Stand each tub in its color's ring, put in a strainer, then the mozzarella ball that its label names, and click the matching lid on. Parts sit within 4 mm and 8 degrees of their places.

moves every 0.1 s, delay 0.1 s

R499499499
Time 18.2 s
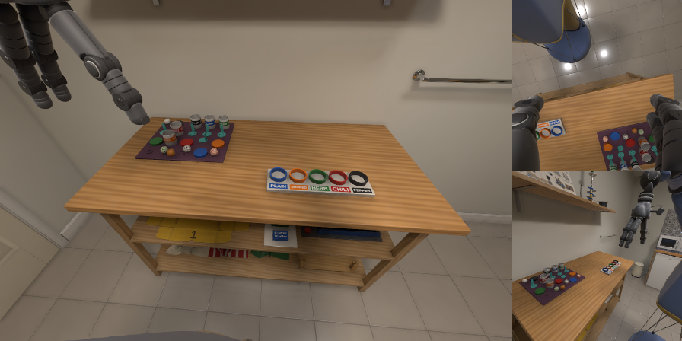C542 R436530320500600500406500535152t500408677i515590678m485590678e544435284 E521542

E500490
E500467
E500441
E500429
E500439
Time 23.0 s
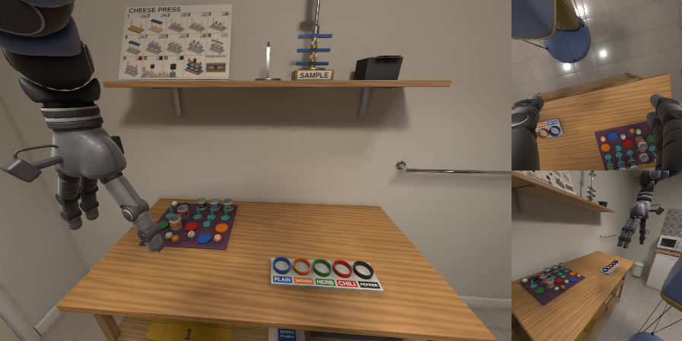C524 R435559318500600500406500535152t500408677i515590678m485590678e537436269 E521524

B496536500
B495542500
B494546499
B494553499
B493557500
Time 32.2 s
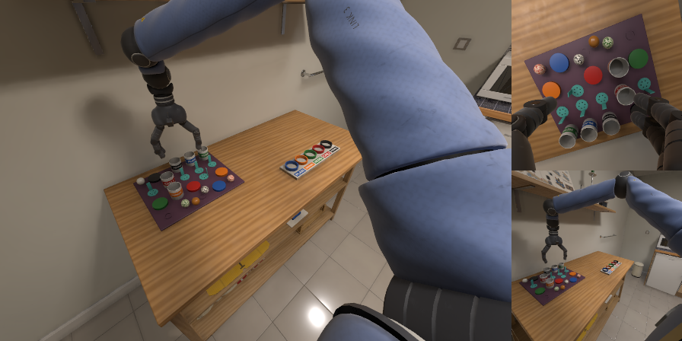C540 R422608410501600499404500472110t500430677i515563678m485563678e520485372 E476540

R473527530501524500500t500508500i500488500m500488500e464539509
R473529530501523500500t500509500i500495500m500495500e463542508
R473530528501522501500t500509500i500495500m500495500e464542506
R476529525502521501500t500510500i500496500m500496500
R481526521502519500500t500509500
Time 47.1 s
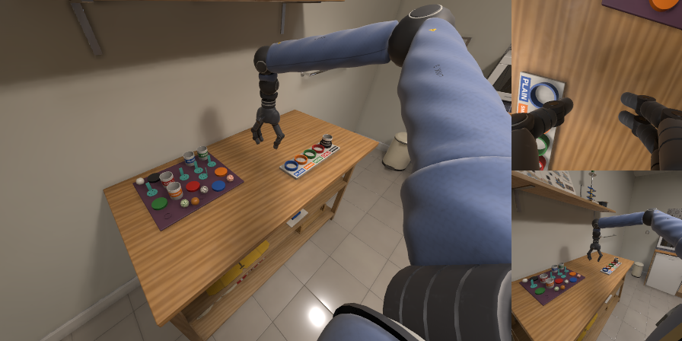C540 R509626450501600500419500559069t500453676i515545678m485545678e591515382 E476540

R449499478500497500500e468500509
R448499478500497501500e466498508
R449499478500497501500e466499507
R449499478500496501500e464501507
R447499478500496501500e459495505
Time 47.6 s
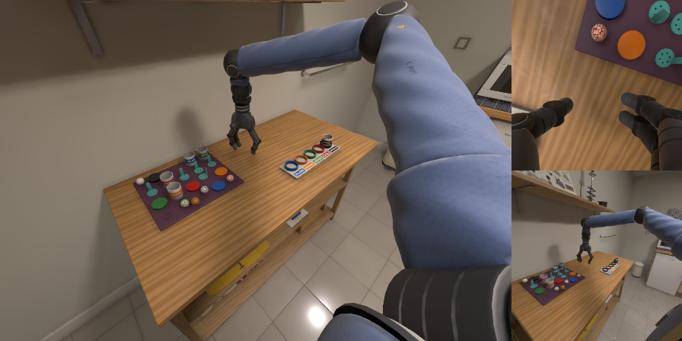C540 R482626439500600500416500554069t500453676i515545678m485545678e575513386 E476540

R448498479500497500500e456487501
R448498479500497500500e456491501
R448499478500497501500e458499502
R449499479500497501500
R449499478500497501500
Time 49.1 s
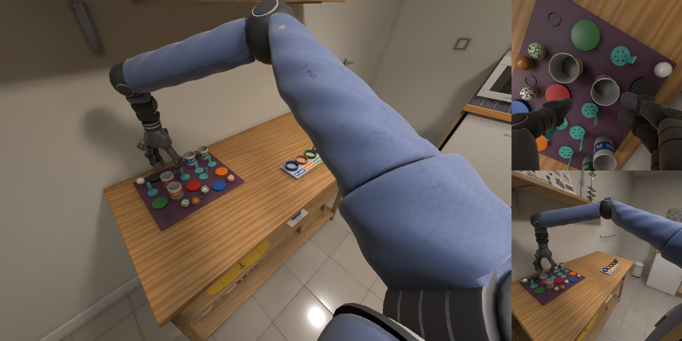C540 R405630408501600500408501540069t500453676i515545678m485545678e507512381 E476540

R494507497
hold
hold
hold
R499508498t500508500i500492500m500492500
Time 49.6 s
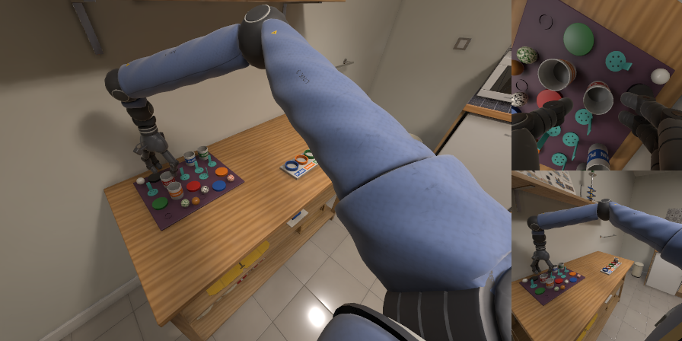C540 R402632407500600500408500539069t500453676i515545678m485545678e503515381 E476540

R499517498t500512500i500488500m500488500
R499522498t500512500i500488500m500488500
R499518499t500505499i500496499m500496499
R500510498t500502500i500498500m500497500
Rt500505499i500497499m500496499
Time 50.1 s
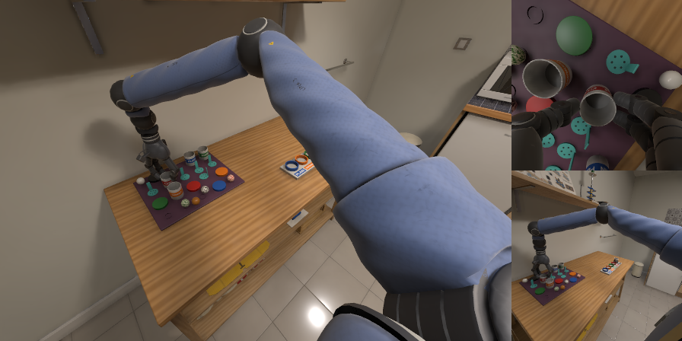C540 R402641407500600500408500539047t500464676i515534678m485534678e503520382 E476540

Rt500509498i500493499m500492499
Rt500513497i500490498m500490498
Rt500511497i500491498
hold
R499496499t500509498i500493499m500492499
R499492499t500508499i500494499m500493499
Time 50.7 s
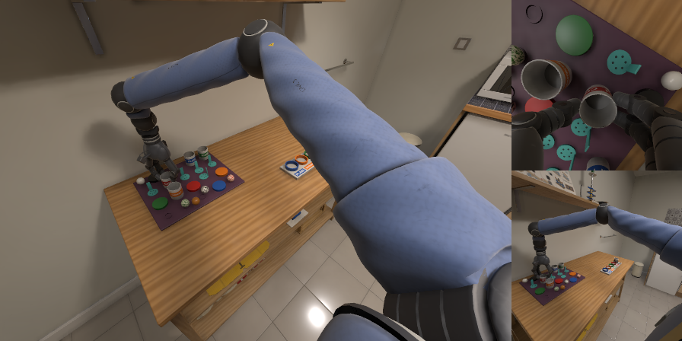C540 R402641407500600500408500539043t500467676i515532678m485533678e503520382 E476540

R500486499t500507499i500495499
R500481499t500506499m500494499e500490497
R499474498i500496500m500495499e501487496
R499470498t500505499m500496499e500485495
R500473499t500504499i500497499e500489496
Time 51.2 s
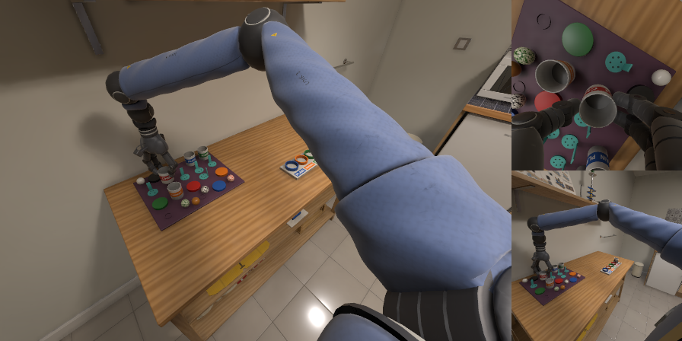C540 R402631407500600500408500539044t500466677i515533678m485533678e504514381 E476540

R499478499i500497499m500497499e499491496
R499488499t500503499e498495497
Rt500504499e497500499
Rm500496499
Rt500505499
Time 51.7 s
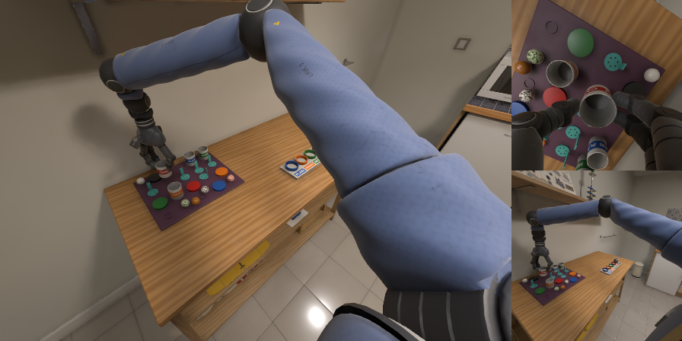C540 R402625407500600500408500539044t500466677i515533678m485533678e504511380 E476540

R500497499t500506499i500496499
R504489500m500495499
R510482502
R525481508500502500500e521483500
R539485513500503500500e532478501
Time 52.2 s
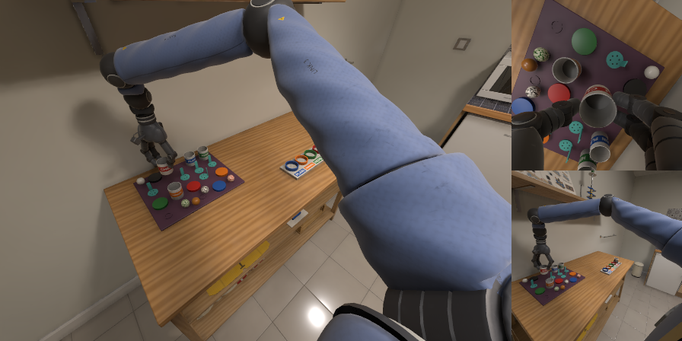C540 R405621408500600500408500539044t500466677i515532678m485533678e506509380 E476540

R549490517500504500500e540485505
R552495518500504500500e544494508
R553498519499504500500t500505499m500496500e545500509
R552498518499504500500e543500507
R553498518500504499500i500497499m500496499
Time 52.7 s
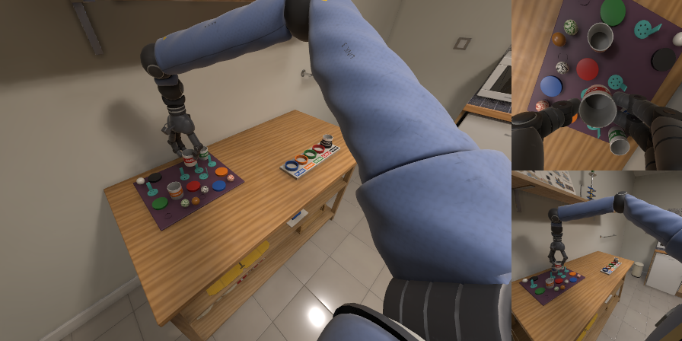C540 R431618417499600500411500545044t500466677i515532678m485533678e528501382 E476540

R553498518500503499500t500504499
R552497518500503499500e541502503
R552498517500504499500e540501501
R552498517500504499500t500505499e539501499
R552498518500504500500t500506499i500496500e539503499
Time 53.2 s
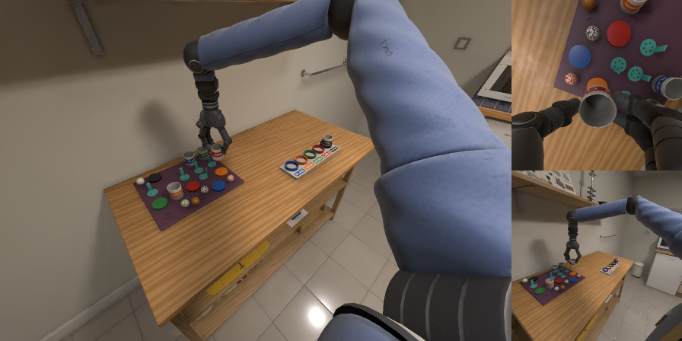C540 R459618428500600500414500552044t500466677i515532678m485533678e552500383 E476540

R552497519500504500500e539504498
R553497519500504499500e537504497
R553498518500503499500t500505499i500496499e535504496
R553498517500504499500t500504499e534504495
R553498517501504499500i500497499e535507495
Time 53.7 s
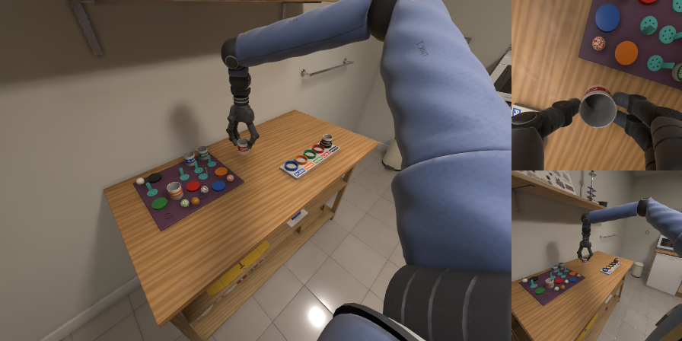C540 R486617438500600499418500557044t500466677i515533678m485533678e573501381 E476540

R552498518501504499500e535513496
R552498518500504499500e533512495
R552498517500503499500e529509494
R552497518500503499500e527506493
R552497518500504500500e525506493
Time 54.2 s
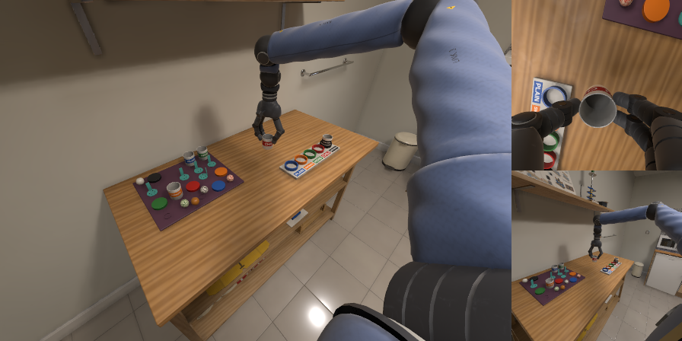C540 R514617448500600500422500562044t500466677i515533678m485533678e592505378 E476540

R553497518500504499500e523506493
R552497517500504499500e520507494
R552498517500504499500e519507494
R552498518501504499500e518507494
R553497518501503499500e516507495
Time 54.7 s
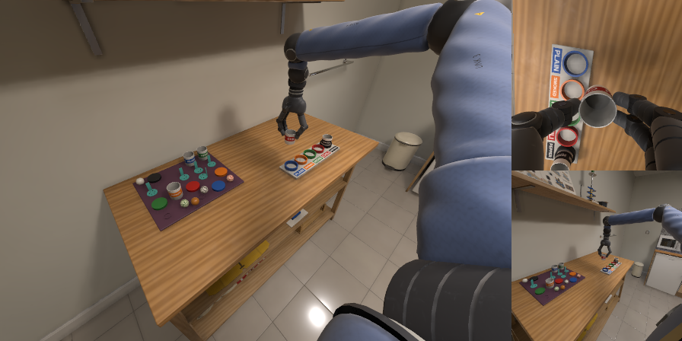C540 R542617458499600499427500568044t500466677i515533678m485533678e605507373 E476540

R552497517500503499500e513508496
R552498517500504499500e509508498
R553499518501504499500e508508499
R552503518501504499500e506510500
R549509516501504499500e504513503
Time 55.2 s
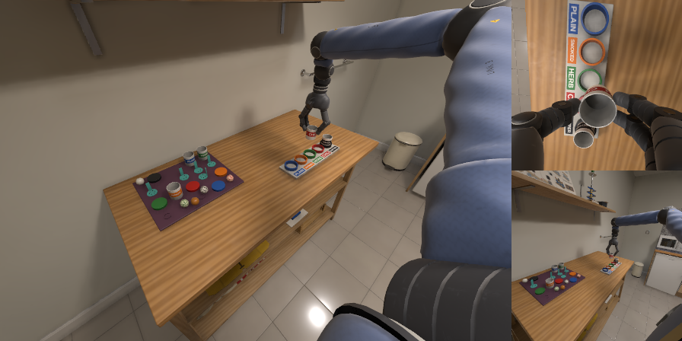C540 R570617468500600500431500572044t500466677i515533678m485533678e613510370 E476540

R533522510e501517506
R515532504e500519507
R503530500
R500520499e500518506
R499509498e500515505
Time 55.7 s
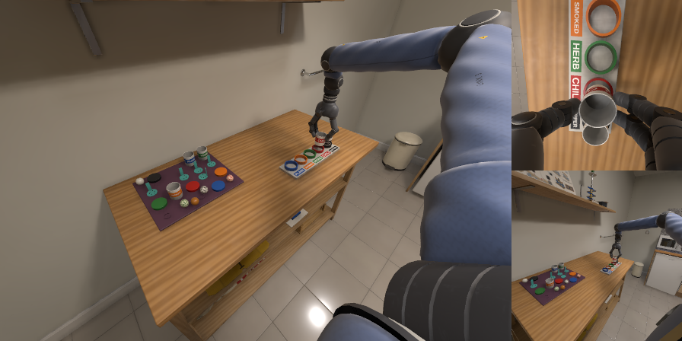C540 R582630473500600500433500574044t500466677i515533678m485533678e615517371 E476540

hold
hold
hold
R499503499
R499507498
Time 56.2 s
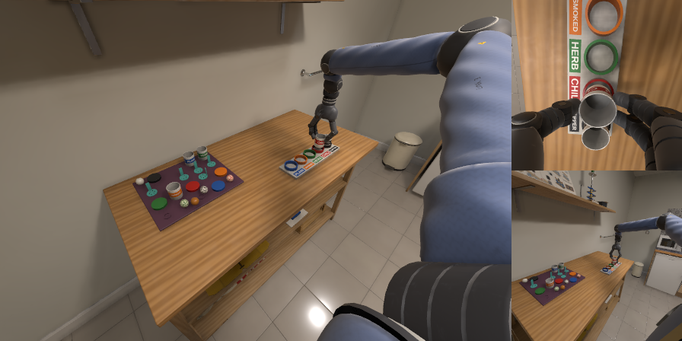C540 R582632473500600500433500574044t500466677i515533678m485533678e617519371 E476540

R500508498
R500505498
R499506498
R499508498
R500508498e499515505
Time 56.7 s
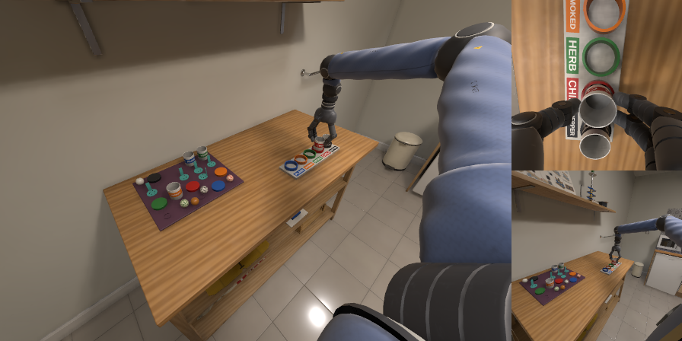C540 R582637473500600500433500574044t500466677i515533678m485533678e617522372 E476540

R500506498e499518506
Re498513505
R499499499
hold
Rt500505499i500496499
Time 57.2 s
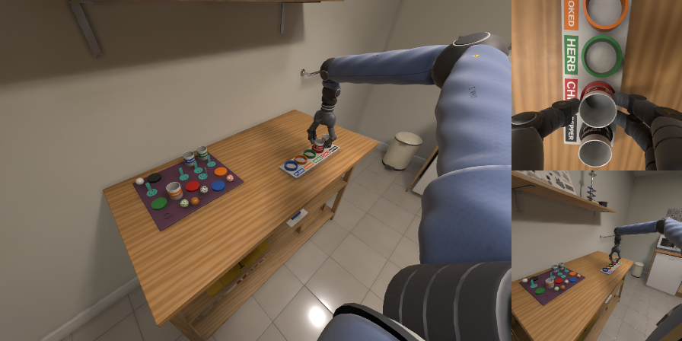C540 R582639473500600500433500574044t500466677i515533678m485533678e618526372 E476540

Rt500504499i500497499m500497500
Rt500501500i500499500m500499500
Rt500499500i500501500m500501500
Rt500498500i500502500m500502500
Rt500497500i500504500m500503500
Rt500496500i500505500m500504500
Rt500489500i500511500m500510500
Rm500509500
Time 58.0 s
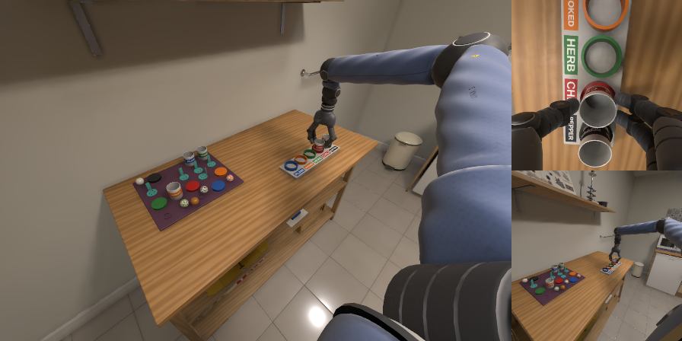C540 R582639473500600500433500574051t500462677i515536678m485536678e618526372 E476540

hold
Rt500498500
R499497499
R499492499
R499485498
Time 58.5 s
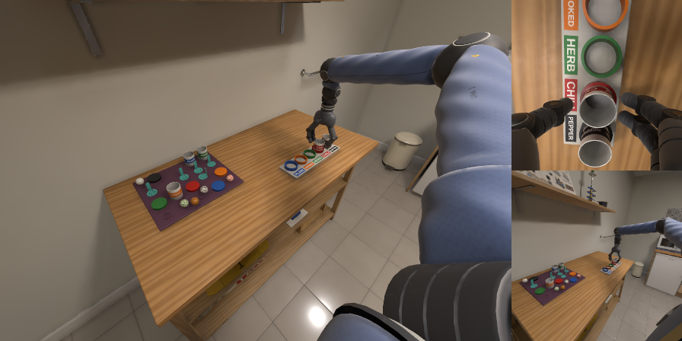C540 R582639473500600500433500574069t500453677i515545678m485545678e618525372 E476540

R498474498
R492467498e491487502
R474470497500498500500e484485505
R456480494499496500500
R446490494499495500500
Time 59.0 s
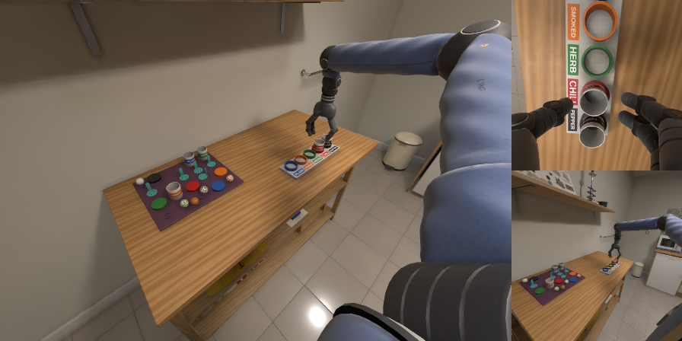C540 R577628472500600501432499574069t500453677i515545678m485545678e616520372 E476540

R443495494500494500500
R445498493500495500500e472498513
R443499493500495500500e468498514
R443499493500495500500e466498514
R444499493500495501500e467501514
